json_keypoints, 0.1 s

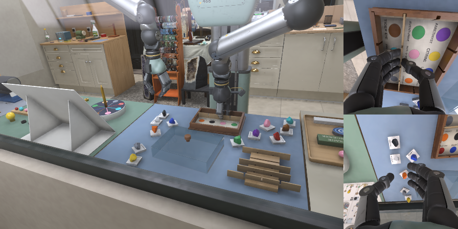R 371 -216 962, 1 0 -100, 0 100 0, 30, tips 0 -24 145, 23 23 147, 0 23 147, -23 23 147. L 275 44 833, -10 -1 -99, 99 -1 -10, 0, tips 0 9 144, 23 -7 146, 0 -7 146, -23 -6 146. Base. Camera 1168 245 1310, -80 -40 -45, -41 91 -9
{"right": {"points": [370.0, -215.9, 1082.3, 371.0, -241.4, 962.4, 371.0, -191.5, 962.2], "thumb": [0.0, -24.5, 144.7], "index": [23.0, 23.2, 146.5], "middle": [0.0, 23.2, 146.5], "ring": [-23.0, 23.2, 146.5]}, "left": {"points": [287.5, 44.6, 952.4, 285.4, 43.6, 832.0, 265.5, 43.7, 834.0], "thumb": [0.0, 8.7, 143.8], "index": [23.0, -7.0, 146.2], "middle": [0.0, -6.9, 145.8], "ring": [-23.0, -6.5, 145.7]}, "base": [0.0, 0.0, 0.000]}

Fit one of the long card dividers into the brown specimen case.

{"right": {"points": [370.0, -215.7, 1082.3, 371.0, -241.5, 962.4, 370.9, -191.1, 962.2], "thumb": [0.0, -24.3, 144.8], "index": [23.0, 23.3, 146.5], "middle": [0.0, 23.3, 146.5], "ring": [-23.0, 23.3, 146.5]}, "left": {"points": [287.7, 43.9, 949.4, 285.7, 42.7, 829.0, 265.8, 42.9, 831.0], "thumb": [0.0, -2.6, 138.7], "index": [23.0, 1.5, 142.4], "middle": [0.0, 0.8, 142.4], "ring": [-23.0, 2.1, 142.2]}, "base": [-0.1, 0.0, 0.000]}
